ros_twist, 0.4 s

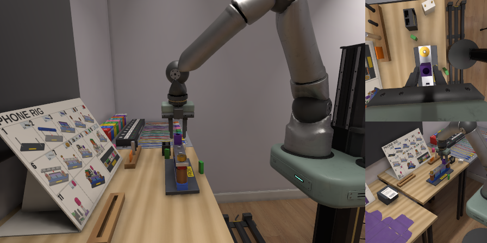R 501 -61 934, 0 -18 -98, -100 0 0, 36. Base. Camera 548 654 1129, -9 -98 -20, -100 9 -1

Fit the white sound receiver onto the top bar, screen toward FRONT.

twist: {linear: {x: -0.004, y: -0.046, z: 0.080}, angular: {x: 0.08, y: 0.02, z: 0.85}}
gripper: {position: 0.036}
cmd_vel: {linear: {x: 0.000, y: 0.000}, angular: {z: 0.000}}
